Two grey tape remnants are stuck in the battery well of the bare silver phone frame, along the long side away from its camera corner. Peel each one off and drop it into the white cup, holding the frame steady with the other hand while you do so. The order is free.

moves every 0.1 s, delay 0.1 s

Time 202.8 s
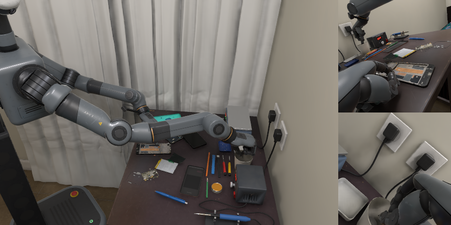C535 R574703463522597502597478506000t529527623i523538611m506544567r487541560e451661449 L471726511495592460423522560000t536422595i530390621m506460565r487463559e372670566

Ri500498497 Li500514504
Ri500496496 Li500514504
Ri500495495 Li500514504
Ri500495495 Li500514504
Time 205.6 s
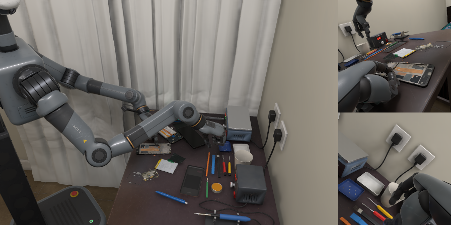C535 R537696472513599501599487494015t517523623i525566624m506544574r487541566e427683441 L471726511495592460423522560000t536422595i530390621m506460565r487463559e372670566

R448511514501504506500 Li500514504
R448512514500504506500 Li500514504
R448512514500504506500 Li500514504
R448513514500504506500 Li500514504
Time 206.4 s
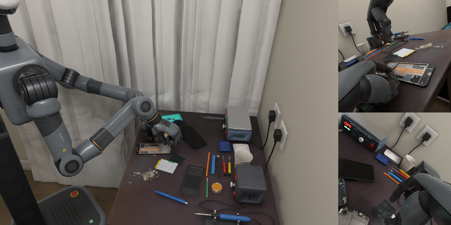C535 R492705483500600503598500480018t517523624i526570625m506544575r487541567e398692439 L471726511494592460423522560000t536422595i530390621m506460565r487463559e372670566

R455522512500504505500e476498485 Li500514504
R460523511500503505500e479497486 Li500514504
R471523508501502504500e481498491 Li500515504
R481521505 Li500515504
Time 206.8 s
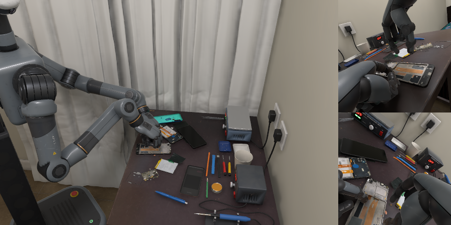C535 R473713488495600503597506475018t517523624i526570625m506544575r487541567e388691433 L471726511495592460423522560000t536422595i530390621m506460565r487463559e372670566

R491513503500500501500 Li500515504
Li500515504
R501502501 Li500514504
Li500514504
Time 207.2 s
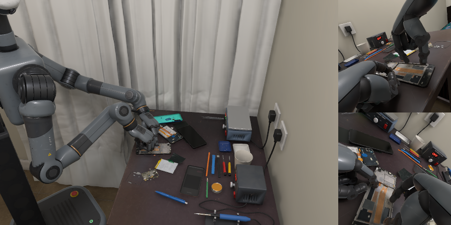C535 R469717489494600504597507475018t517523624i526570625m506544575r487541567e385691433 L471726511495592460423522560000t536422595i530390621m506460565r487463559e372670566

Ri500493500 Li500514504
Ri499487497 Li500514504
Ri499487496 Li500514504
Ri499487496 Li500514504
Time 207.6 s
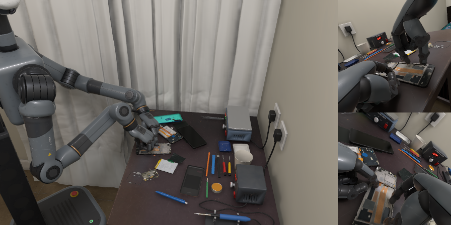C535 R469718489494600504597507475013t517523624i525561623m506544575r487541567e385691433 L471726511495592460423522560000t536422595i530390621m506460565r487463559e372670566

Ri499488495 Li500514504
Ri499488494 Li500514504
Ri499489494 Li500514504
Ri500492494 Li500514504
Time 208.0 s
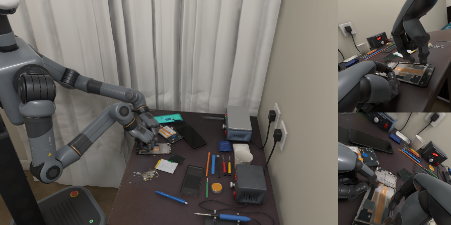C535 R469718489494600504597507475005t517523624i524546617m506544575r487541567e385691433 L471726511495592460423522560000t536422595i530390621m506460565r487463559e372670566

Ri500494495 Li500514504
Li500514504
Ri500497496 Li500514504
Ri500498496 Li500514504
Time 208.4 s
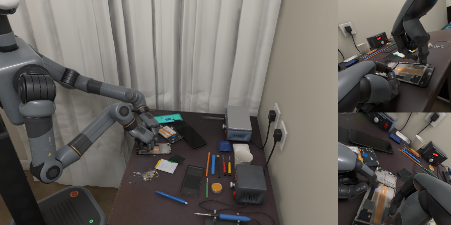C535 R469718489494600504597507475001t517523624i523537608m506544575r487541567e385691433 L471726511495592460423522560000t536422595i530390621m506460565r487463559e372670566

Ri500498496 Li500514504
Ri500498496 Li500514504
R502504500 Li500514504
R502507499 Li500514504
R502506499 Li500514504
Li500514504
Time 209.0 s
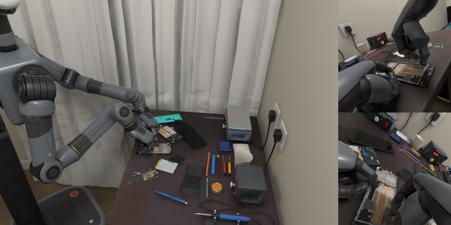C535 R469719489494600504597507475000t517523624i523535605m506544575r487541567e385691432 L471726511495592460423522560000t536422595i530390621m506460565r487463559e372670566

Li500514504
Li500514504
Li500514504
R501502500 Li500514504
Li500514505
R501502500 Li500514505
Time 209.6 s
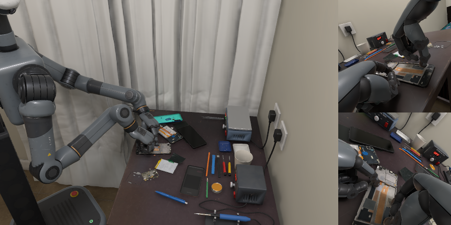C535 R469720489494600504597507475000t517523624i523535605m506544575r487541567e385691432 L471726511495592460423522560000t536422595i530390621m506460565r487463559e372670566

R501502500 Li500515504
Li500513504
R501502500 Li500513504
R501503501 Li500514504
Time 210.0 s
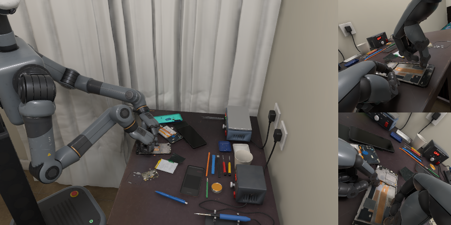C535 R469720489494600504597507475000t517523624i523535605m506544575r487541567e385691432 L471726512495592460423522560000t536422595i530390621m506460565r487463559e372670566

Li500513504
R501501500 Li500513504
Li500513504
Li500513503
Li500513503
Li500513503
Li500514504
R502501500 Li500514504
Li500514504
R503501500 Li500514504
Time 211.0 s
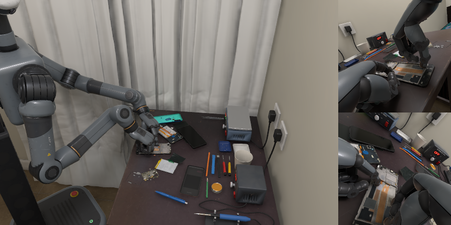C535 R469720489494600504597507475000t517523624i523535605m506544575r487541567e385691432 L471726511495592460423522560000t536422595i530389620m506460565r487463559e372670566

R503501500 Li500514504
R503501500 Li500515504
Li500515505
Li500515505
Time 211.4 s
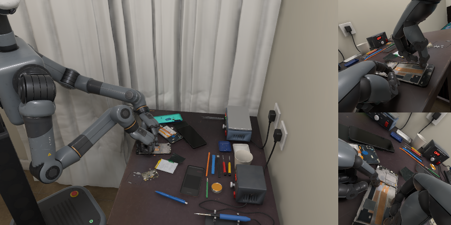C535 R470720489494600504597507475001t517522624i523535605m506544575r487541567e385691433 L471726511495592460423522560000t536422595i530389620m506460565r487463559e372670566

Rt500501500 Li500515505
Li500515504
Li500515504
R502501501 Li500515504
R503502501 Li500515504
Li500515504
R502502500 Li500515504
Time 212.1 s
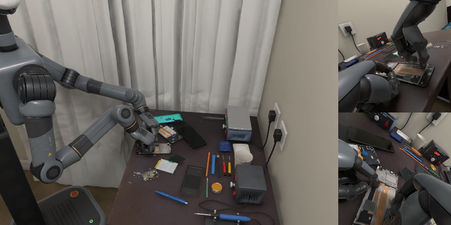C535 R470720489494600504597507475002t516521624i523535605m506544575r487541567e386691433 L471726511495592460423522560000t536422595i530390621m506460565r487463559e372670566

Li500515504
Li500515504
Li500515504
Li500515504
R502501500 Li500515504
Li500515504
R502500500 Li500515504
Li500515504
R502500500 Li500515504
Li500515504
